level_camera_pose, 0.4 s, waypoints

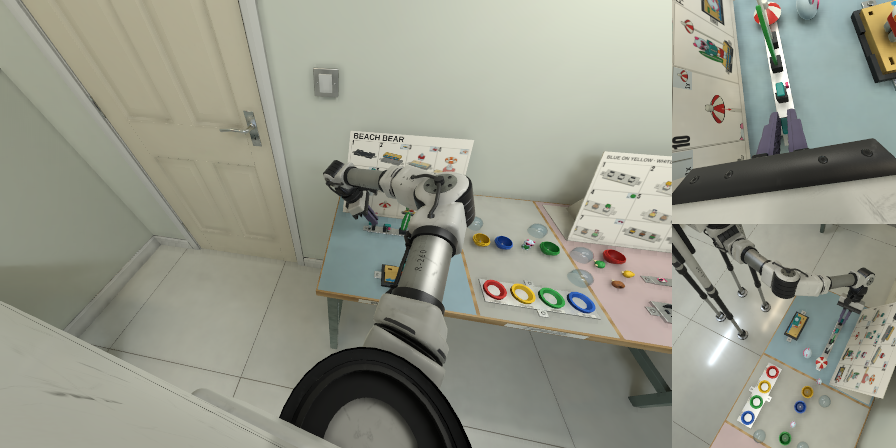R 136 573 556, 60 79 -11, -17 -1 -99, 11. Base. Head 19 47. Camera 1424, 0 73 68, 100 0 0
R534643389560579489483499401011 B500500500 E500500

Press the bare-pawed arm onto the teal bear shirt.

R537629380560579489483499401000
